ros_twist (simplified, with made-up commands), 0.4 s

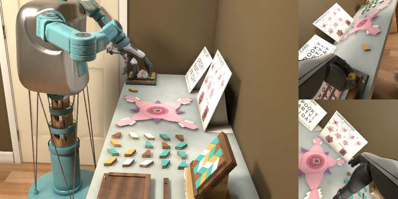R 419 -182 257, 0 0 -100, 100 0 0, 96, tips 15 -12 123, 21 106 124, 4 106 125. L 340 392 54, -1 0 -100, -88 48 1, 17, tips 15 -28 125, 24 -61 126, 6 -59 125. Base. Camera 534 -1653 733, -3 92 -38, 100 5 3

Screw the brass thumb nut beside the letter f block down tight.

right_twist: {linear: {x: 0.000, y: 0.000, z: 0.000}, angular: {x: 0.00, y: 0.00, z: 0.00}}
right_gripper: {position: 0.096}
right_thumb: {thumb_x: 0.000, thumb_y: 0.000, thumb_z: 0.000}
right_index: {index_x: 0.000, index_y: 0.000, index_z: 0.000}
right_middle: {middle_x: 0.000, middle_y: 0.000, middle_z: 0.000}
left_twist: {linear: {x: 0.002, y: 0.001, z: 0.000}, angular: {x: 0.02, y: -0.01, z: -0.62}}
left_gripper: {position: 0.002}
left_thumb: {thumb_x: 0.000, thumb_y: 0.000, thumb_z: 0.000}
left_index: {index_x: 0.000, index_y: 0.000, index_z: 0.000}
left_middle: {middle_x: 0.000, middle_y: 0.000, middle_z: 0.000}
cmd_vel: {linear: {x: 0.000, y: 0.000}, angular: {z: 0.000}}
